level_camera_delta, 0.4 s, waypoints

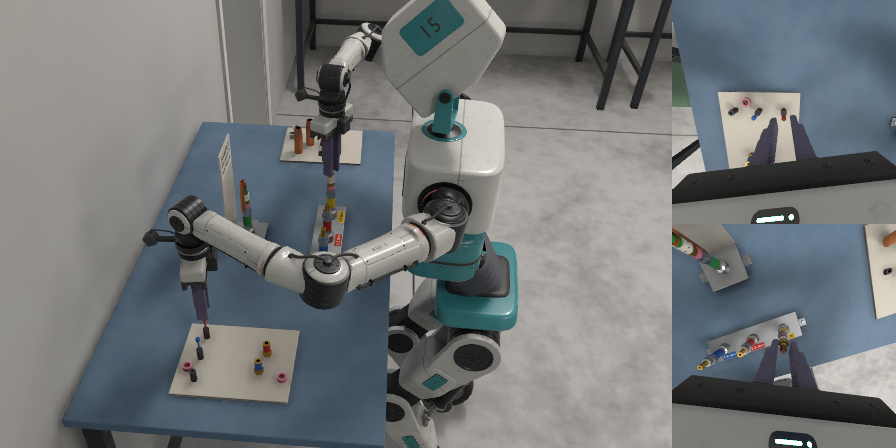R -1 995 1490, 0 100 0, 53 0 85, 21. L -277 1070 1050, 0 100 0, -8 0 100, 24. Base. Camera 2008, 1 62 78, 100 -1 0

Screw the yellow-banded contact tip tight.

R500500499500404500500 L500500500500501500500 B500500500
